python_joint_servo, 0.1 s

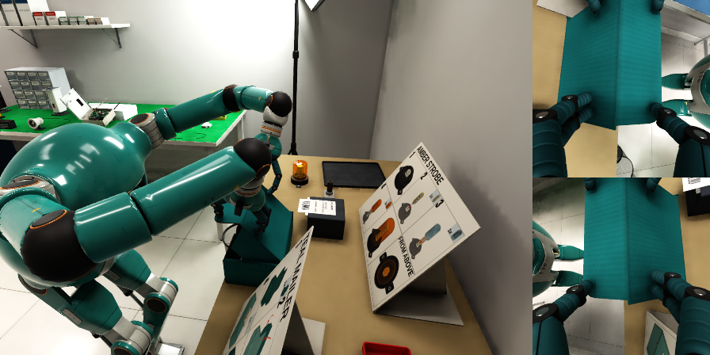R joints 124 64 -75 86 131 -88 53, 505 -90 186, -26 41 -87, 96 5 -27, 78, tips 0 -48 145, 12 47 147, -12 47 146. L joints 124 63 -76 88 -50 85 -122, 504 75 184, -23 -42 -88, -97 -1 26, 78, tips 0 48 145, 12 -47 146, -12 -47 146. Torso joints 362. Base. Camera 691 -655 615, -18 86 -48, 98 19 -2
right.servo_j([2.158, 1.112, -1.316, 1.504, 2.280, -1.534, 0.931])
right.gripper.move(0.078)
right.move_thumb(0.000, -0.048, 0.145)
right.move_index(0.012, 0.047, 0.147)
right.move_middle(-0.012, 0.047, 0.146)
left.servo_j([2.172, 1.104, -1.332, 1.541, -0.873, 1.475, -2.130])
left.gripper.move(0.078)
left.move_thumb(0.000, 0.048, 0.145)
left.move_index(0.012, -0.047, 0.146)
left.move_middle(-0.012, -0.047, 0.146)
torso.move(0.362)
base.move(0.000, 0.000, 0.000)

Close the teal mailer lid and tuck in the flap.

right.servo_j([2.149, 1.169, -1.310, 1.646, 2.159, -1.409, 0.949])
right.gripper.move(0.065)
right.move_thumb(0.000, -0.039, 0.145)
right.move_index(0.012, 0.041, 0.147)
right.move_middle(-0.012, 0.040, 0.146)
left.servo_j([2.165, 1.156, -1.333, 1.682, -1.006, 1.354, -2.112])
left.gripper.move(0.068)
left.move_thumb(0.000, 0.042, 0.145)
left.move_index(0.012, -0.042, 0.147)
left.move_middle(-0.012, -0.042, 0.146)
